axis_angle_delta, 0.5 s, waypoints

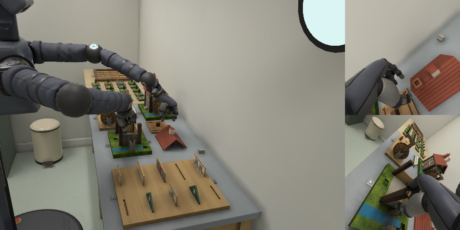R 461 -173 936, 18 4 -98, 16 99 7, 3, tips 15 34 125, 15 61 126, 7 44 69, -10 41 61, -22 40 55. L 697 -107 944, 0 0 -100, -98 20 0, 25, tips 15 -19 125, 15 -75 126, 6 -43 74, -10 -40 66, -21 -39 59. Base. Camera 184 -1264 1499, 39 84 -39, 92 -39 6

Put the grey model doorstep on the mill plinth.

right position: 0.2 -0.8 5.9; rotation: 0.02 0.16 -0.99 3.1; gripper: 0.9; thumb: 0.0 -0.5 -0.1; index: 0.0 0.3 -0.1; middle: -0.1 -0.1 0.4; ring: 0.0 -0.1 0.4; little: 0.1 -0.1 0.4
left position: 0.0 0.0 0.0; gripper: 2.5; thumb: 0.0 0.0 0.0; index: 0.0 0.0 0.0; middle: 0.0 0.0 0.0; ring: 0.0 0.0 -0.1; little: 0.0 0.0 0.0
base: 0.0 0.0 0.0
